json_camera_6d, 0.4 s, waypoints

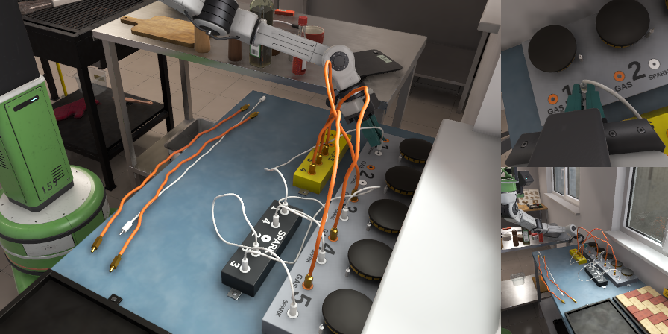R 322 -71 1151, 48 86 18, -62 48 -63, 11. Base. Camera 721, 1 -79 -61
{"arm": {"position": [0.322, -0.071, 1.151], "rotation": [0.624, -0.186, -0.759, -0.619, 0.475, -0.625], "gripper": 0.011}, "base": [0.000, 0.000, 0.000]}

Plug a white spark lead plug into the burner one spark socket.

{"arm": {"position": [0.321, -0.064, 1.156], "rotation": [0.619, -0.190, -0.762, -0.619, 0.479, -0.623], "gripper": 0.000}, "base": [0.000, 0.000, 0.000]}
